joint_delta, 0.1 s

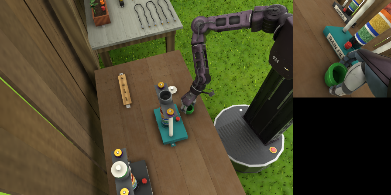R joints 74 44 -122 105 14 -44 94, 469 -140 36, 0 0 -100, 97 22 0, 55, tips 13 4 104, 20 71 105, 5 71 105, -8 34 56, -18 33 50. Torso joints 692. Base. Camera 826 369 1099, -13 -54 -83, -91 39 -10

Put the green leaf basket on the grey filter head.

R500500500500500500500484t501511500i499495500m500497500r500500498l500500499 B500500500
